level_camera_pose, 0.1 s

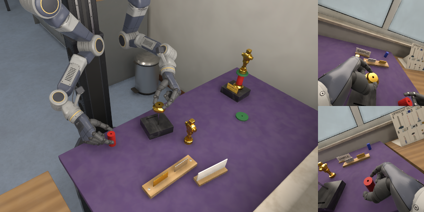R -157 725 660, 80 57 16, 20 0 -98, 32, tips 15 14 124, 15 79 125, 6 44 75, -10 40 66, -22 39 60. L 34 628 748, -52 58 -63, -78 -1 63, 18, tips 15 -24 124, 15 -68 125, 6 -45 63, -10 -42 56, -22 -42 51. Base. Camera 774, 3 65 76, 100 -5 0
R461681415580557516520500402032t500500500i500500500m500500500r500500500l500500500 L509657437448558437422499563018t500500500i500500500m500500500r500500500l500500500 B500500500

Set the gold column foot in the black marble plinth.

Rr500501499 L508658437448558437422499563002t502478494i503522493r500501500
